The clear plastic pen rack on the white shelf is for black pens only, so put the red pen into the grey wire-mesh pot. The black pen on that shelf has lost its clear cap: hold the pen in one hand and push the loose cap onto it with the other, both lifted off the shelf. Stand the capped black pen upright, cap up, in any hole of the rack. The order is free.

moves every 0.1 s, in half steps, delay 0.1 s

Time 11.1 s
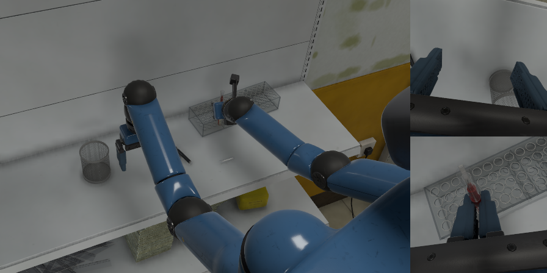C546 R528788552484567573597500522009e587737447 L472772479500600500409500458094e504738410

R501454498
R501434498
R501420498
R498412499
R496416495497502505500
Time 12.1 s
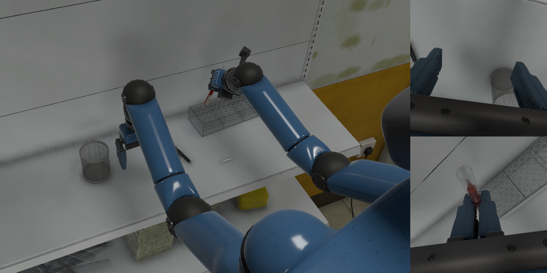C546 R519759544466571562591542501009e586738447 L472771482501600505411503454094e504738411

R445494451448532565500 L512476548523454471460
R444494448443532562500 L516466554523446463463
R444492448438530557500 L513454560523440455500
R444490448434530553500 L510446560521440450500
R447490448432530549500 L507440557519442449500
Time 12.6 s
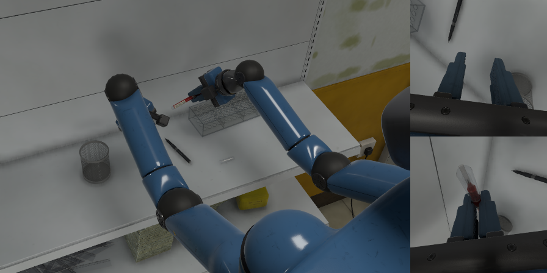C546 R503757530440570538548570447009e587738447 L474762497524592531450539423036e498732412

R450492449433526543500 L504436550517446450500
R456492455437522536500 L502438542513454452500
R467494465450518525500 L500450532510466462500
R478496478466510516500 L500466521506478473500
R490496490482504508500 L500484509503490486500
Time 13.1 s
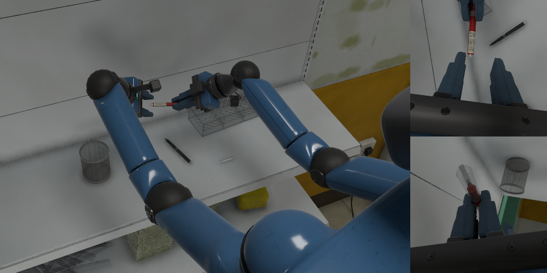C546 R492755518424563515513538408009e585735448 L475747509540573555505558419036e493727412

R497498496
hold
L501498498
hold
hold
hold
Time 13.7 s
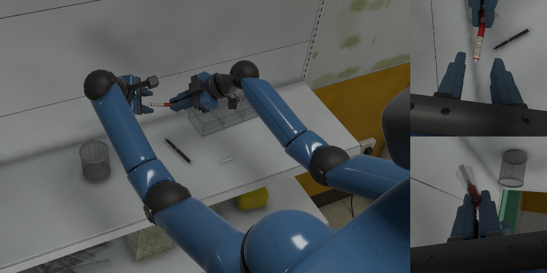C546 R491755518423562513511533406009e585734449 L475746509541571557509559420036e492727411

L501500498
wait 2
L508508507
L514518517500502500500
L519528524499504502500
L518532529
